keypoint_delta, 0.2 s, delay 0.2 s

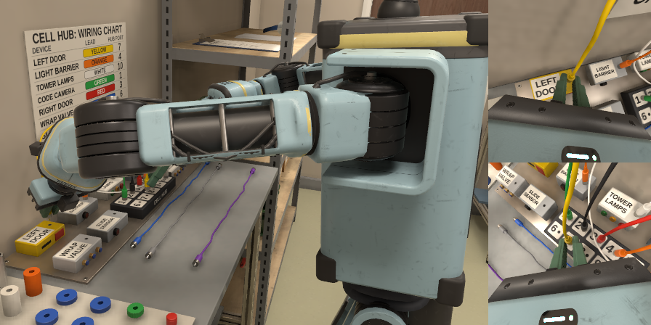R -216 469 1034, -50 77 -39, -61 0 79, 12. L -399 468 847, -49 77 41, 65 0 76, 12. Base. Camera 546, 2 36 93, 100 -6 0

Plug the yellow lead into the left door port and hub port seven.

R497505501493499509508499490 L499506501493500491509500509 B500500500
